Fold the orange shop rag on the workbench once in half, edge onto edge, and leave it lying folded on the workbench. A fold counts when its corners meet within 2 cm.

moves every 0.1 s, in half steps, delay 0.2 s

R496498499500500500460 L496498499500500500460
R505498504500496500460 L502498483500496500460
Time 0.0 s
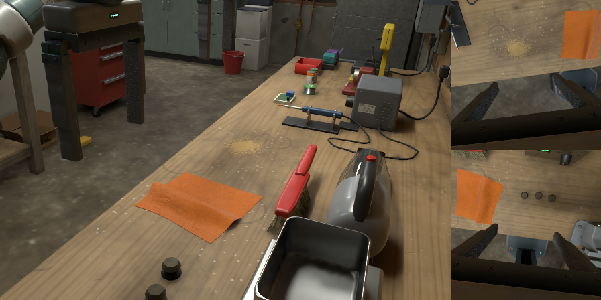C525 R464558380500600500463500407128e420504308 L497552499500600500463500407128e422498536

R519500514500488500460 L508498457500488500460
R540502527500478500476 L520500419500478500481
R558508540500466500500 L531508384500466500500
R570514547500458500500 L539516360500458500500
R575524551501452498500 L540526350498452499500
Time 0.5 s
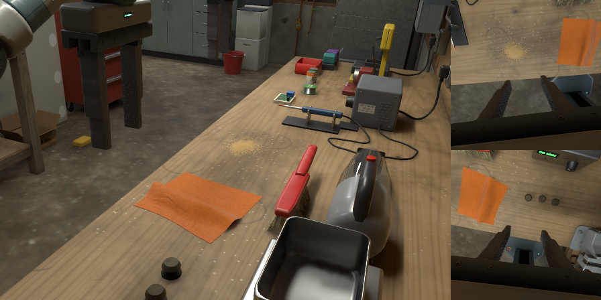C525 R468558383499600500471500404069e422505311 L500553490500600500471500404068e424495532

R575534551500446497500 L540538350498446499500
R572544551500442497500 L537550353498442499500e579488399
R568558550500438497500 L537564360498438499500e587518414
R564570548500434497500 L536580370498432499500e591544428
R558584540500430497500 L533594386497430497500e588556438
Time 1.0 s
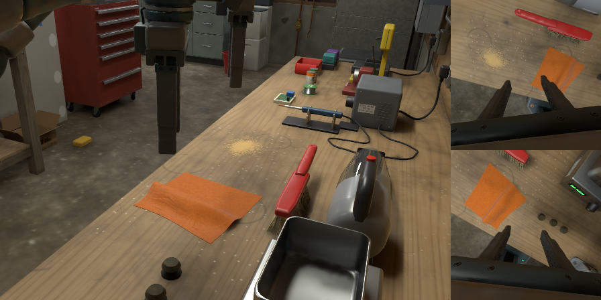C525 R484565394499600500509500400069e430513329 L509560459499600501509501400068e438483510

R549594535500428497500 L525604400497428497500e578556443
R537602527501428498500 L520614419497428497500e567552447
R527606521501428498500 L515620436498428499500e562558456
R519602514501434498500 L509614455498434499500e551554465
R512590508500444497500 L505600473498442499500e539546473
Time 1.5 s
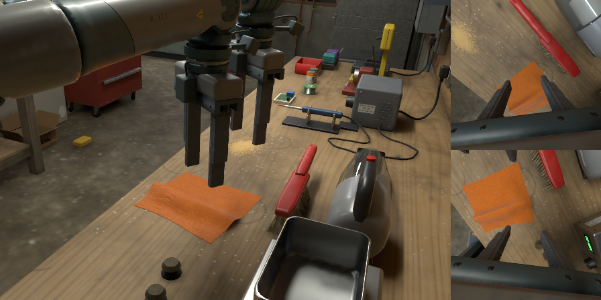C525 R496585402499600500558500419069e435526343 L515582437499600501558501418068e455492496

R503570505500456497500 L502578486498456499500
R499548502500468497500 L498554493500468497500
R497526500501480498500 L497532497500482497500
R497512497
hold
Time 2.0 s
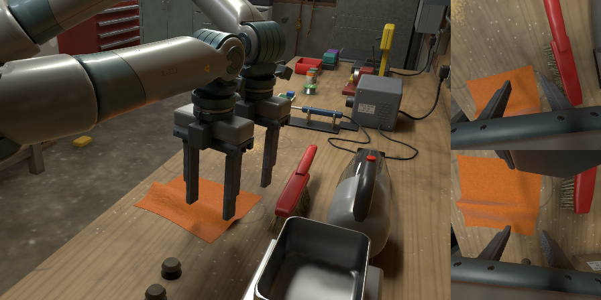C525 R499601404500600500583500445069e437537345 L517601432500600500583500444068e463500490

hold
R497498500
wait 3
R494496498 L496496499
L494494498
R494494498
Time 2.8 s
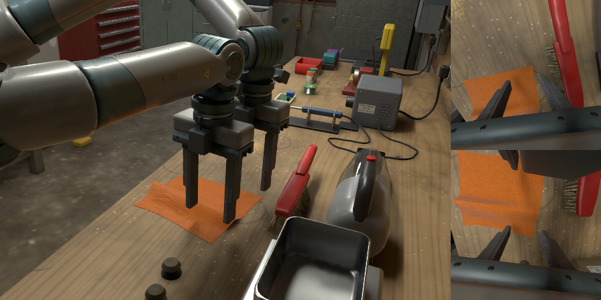C525 R499603404500600500585500447069e437539345 L517603432500600500584500446068e463501490

hold
hold
hold
R496500499 L497500500
R497510500 L499510502
R497522503 L500522503
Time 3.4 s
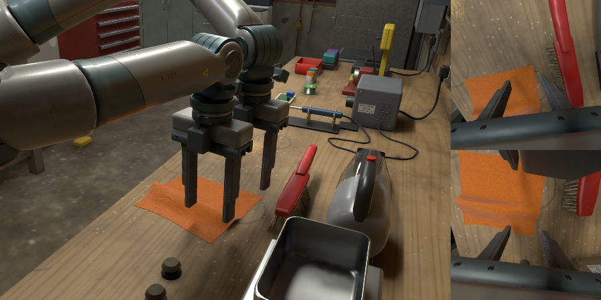C525 R498602404500600500585500447069e437538344 L517602432500600500584500446068e463500490

R499536504 L500534503
R499544504 L500542503
R499542502 L499538502
R498532499 L497530500
R496520499 L497518497
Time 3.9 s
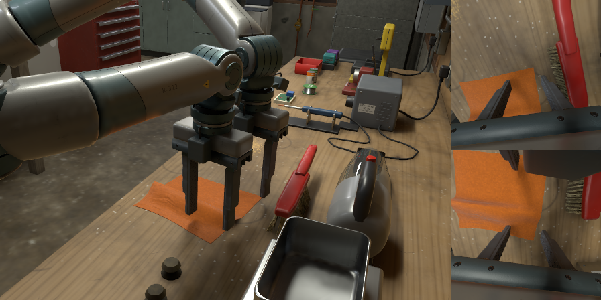C525 R499608405500600500585500447069e437542345 L517608433500600500584500446068e464503489

R496514499 L496512499
R496510499 L496510499
R497510497 L497510500
R494510495 L500510503
R492508491 L502508507
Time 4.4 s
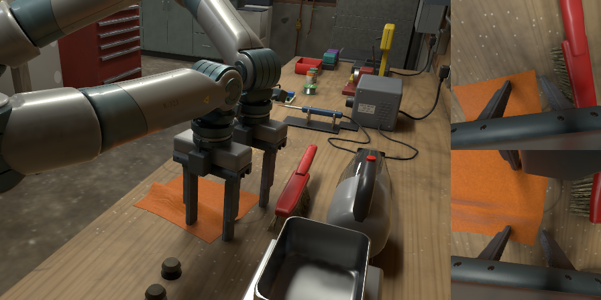C525 R499612405500600500584500446069e437545345 L517612433500600500584500446068e466505489

R489506491 L500506513
R485504493498500499489 L498504517498500499490
R484504497 L493504518
R486504501498500499481 L490504512498500499485
R487504502 L487504509
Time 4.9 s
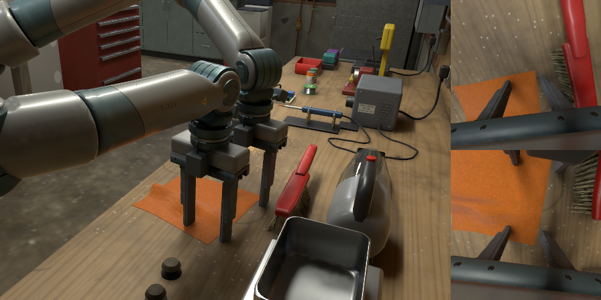C525 R497612404500600501584501446065e437545343 L517613434500600500584501446062e466506489

R489504504498500499490 L488502508501500498490
R485504505 L485504511501500498490
R486504507498500499490 L487504509500500500490
R485504505500500500490 L484504510500500500490
R488504505500500500490 L485502508500500500490
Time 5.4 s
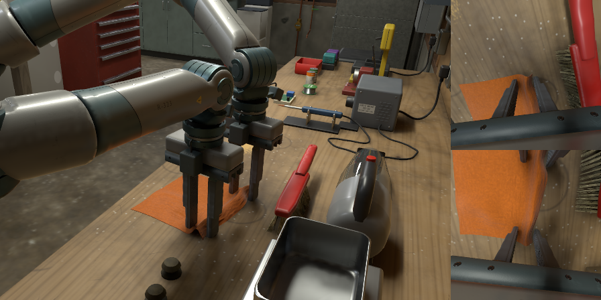C525 R495612405500600500584500446035e437545341 L515612436500600500584500446036e464505492

R486504507500500500490 L485504508500500500490
R488504505498500499493 L486504507500500500492
R485504505500500500493 L485504508500500500493
R488504505 L485504508
R489504504 L488504508
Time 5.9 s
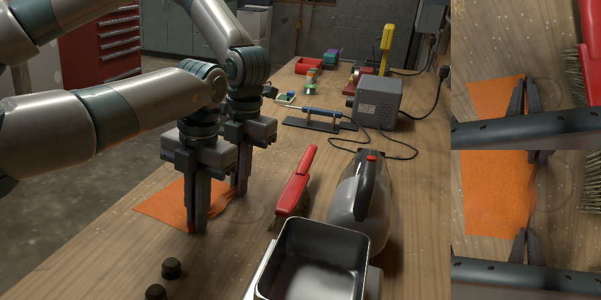C525 R493612406500600500584500446007e437545341 L512612438500600500584500446007e463504494

hold
hold
hold
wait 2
R496500499500500500497 L495500503500500500497
R494494500 L495494503
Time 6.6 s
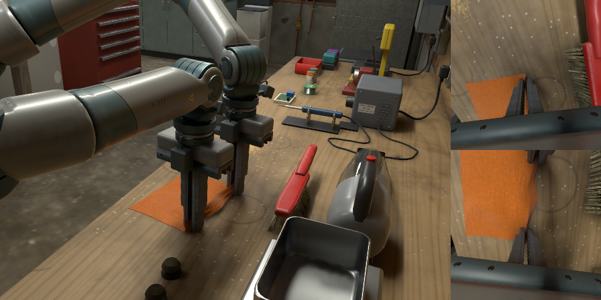C525 R491612407500600500584500446007e437545341 L511612439500600500584500446007e462504496

R492480503498500499500 L490480505
R486462507497500495500 L486460507498500496500
R474442512492500488500 L475440513493500486500
R462432517487498481500 L463430518489498480500
R453438523483498474500 L455438525484498473500
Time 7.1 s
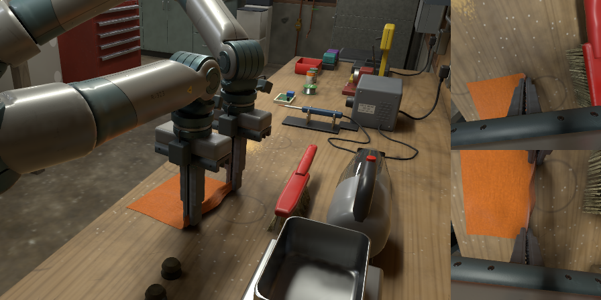C525 R490609408502600499584498446003e437543341 L510609440501600499584498446003e460502498

R451452526481498470500e493442518 L452454528481498470500
R450474528481500467500e492446525 L451474529479500469500
R448492527479500466500e493458536 L450492528479500469500
R445518527481500470500 L445516527482500472500
R445536527481498476500 L445536527485498474500
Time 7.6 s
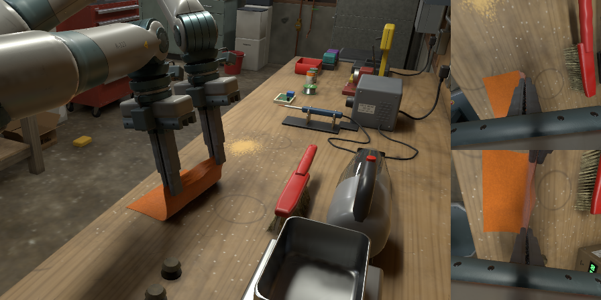C525 R481599413522597487582474449003e436531342 L501599446522597486582474449003e444498518

R455546522489500485500 L456544520490500484500
R468544515494500492500 L470544514
R482530506 L483528504
R492516501 L492514501
hold
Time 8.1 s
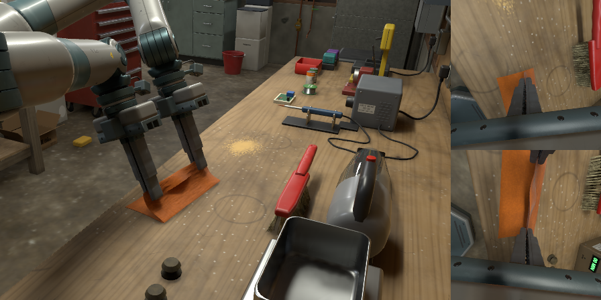C525 R472606419536590477577457452003e435530350 L492606451535591478577458452003e434511536

hold
hold
hold
hold
hold
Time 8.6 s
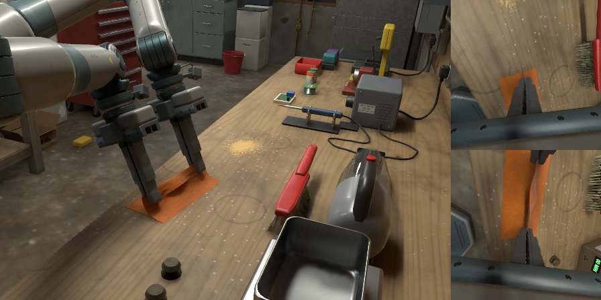C525 R471608419536590477577457452003e435531351 L491607451535591478577458452003e434513536

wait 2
R492510501 L489510504498498499500
R485518503500500500509 L482520506498498499509
R489516501 L487516502
R497504497500498500520 L498504499501500498520
R505494494 L505492494
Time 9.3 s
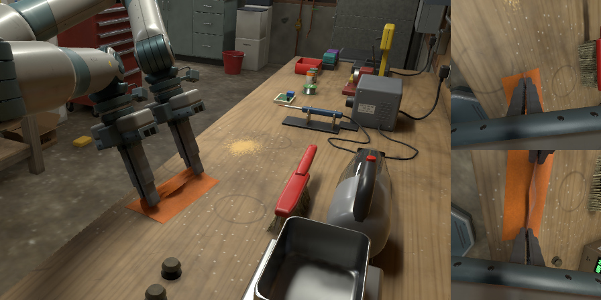C525 R470610419536591477577457452012e436532351 L490610451536591478577458453012e433515537

R502492494500500500504 L504488495500500500504
R490486502 L490484502500500500500
R474482515502500501508 L474482515502500501508
R458480524506500511500 L459480526506500511500
R448482527513500522508 L451482532513500522508e487474497
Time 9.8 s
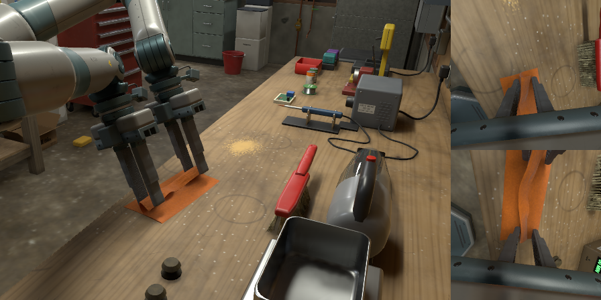C525 R470609419536591477577458452036e436532351 L490608451536591478577458452037e433514537

R442496524519500530500 L449496535521500531500e505458478
R440514520522500535500 L450514539524500537500e520456464
R443528514524500539500 L456528539524500539500
R450532512524500539500e507560464 L463532537524500539500
R462524507519500533500e505548470 L474524530519500533500
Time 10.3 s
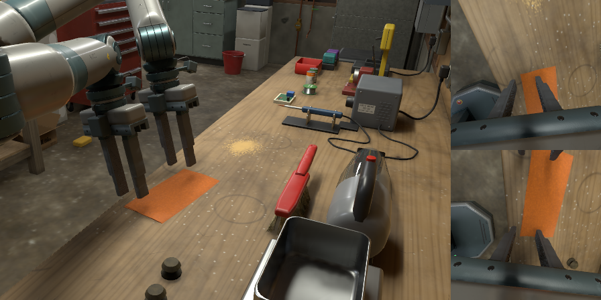C525 R459608424519598488583478449044e436535349 L480608459518598489583479449044e431509536

R472514505516500524500 L481512518514500523500
L489504509509500513500
hold
hold
hold
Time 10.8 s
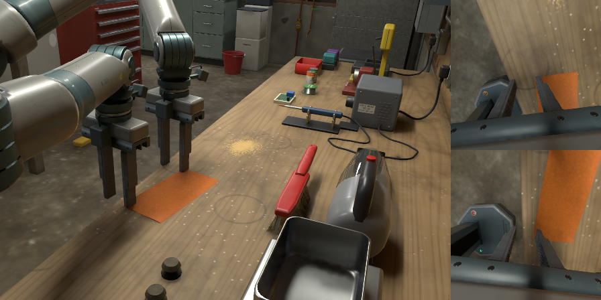C525 R453612426499600500585501448044e437544342 L476612464499600501585501447045e438503528

hold
R495478496 L499476502498500499500
R492450493498500499516 L500448506498500496516
R492414485 L508412509
R493392478498500499530 L514392512500500497540
R495392469 L522390511500500500529
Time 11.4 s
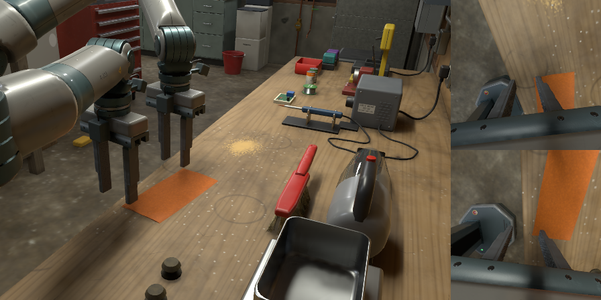C525 R453609425499600500585501448060e437542341 L476609464499600500585501447045e437502528

R499408467 L525406511
R498440477500500500500 L518440507
R498470487
L500490503
hold
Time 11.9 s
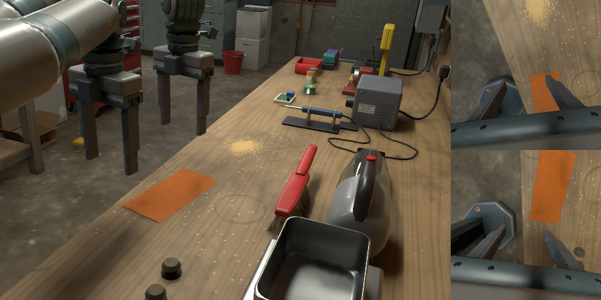C525 R452589420500600500585500448090e436531337 L481588467500600500585500447089e429497530

hold
hold
hold
hold
hold
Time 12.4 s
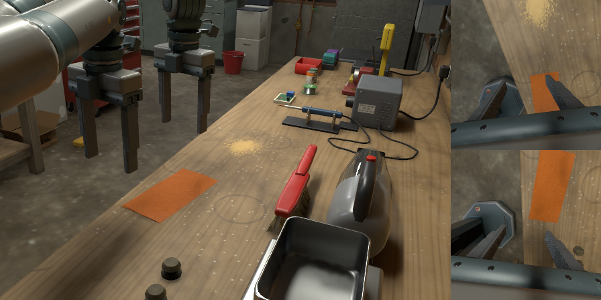C525 R452588420500600500585500448090e435530337 L481588467500600500585500447089e429496530

hold
hold
hold
hold
hold
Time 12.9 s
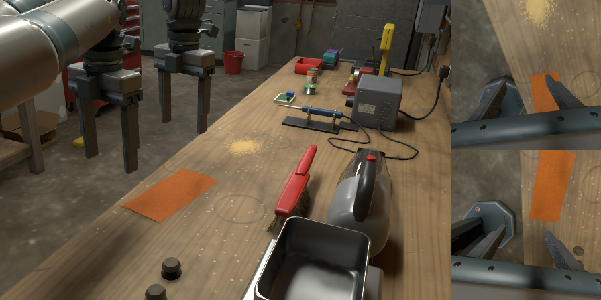C525 R452588420500600500585500448090e435530337 L481588467500600500585500447089e429496530

done
